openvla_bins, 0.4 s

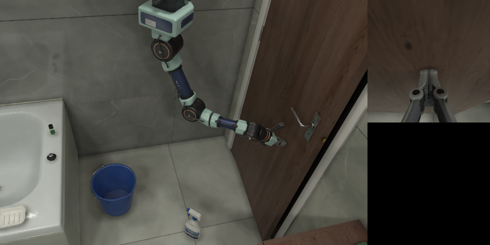R 510 106 1631, 79 30 54, 20 70 -68, 0. Base. Camera 1957, 7 -70 -71

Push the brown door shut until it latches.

157 126 132 129 125 125 0 128 128 128
